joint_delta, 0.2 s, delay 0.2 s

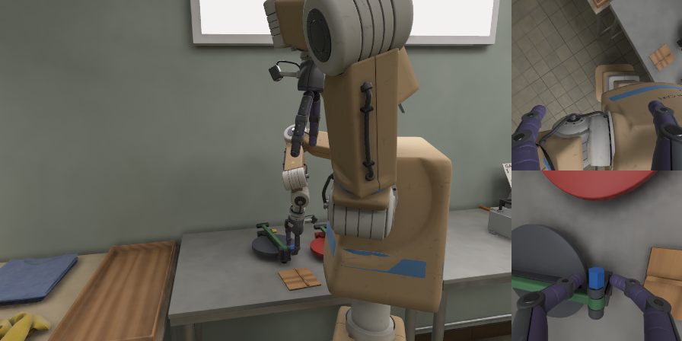R joints 104 23 -133 133 -69 -23 69, 300 -289 941, 20 -21 -96, -56 78 -29, 33, tips 0 -25 146, 0 24 146. L joints 2 147 53 110 81 115 47, 130 225 1406, 14 0 -99, 0 -100 0, 126, tips 0 75 146, 0 -74 147. Torso joints 593. Base. Camera 1 801 1473, 37 -91 -19, -93 -37 -3

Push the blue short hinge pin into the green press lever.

R554509524538484552519503t500496500i500503500 B500500500
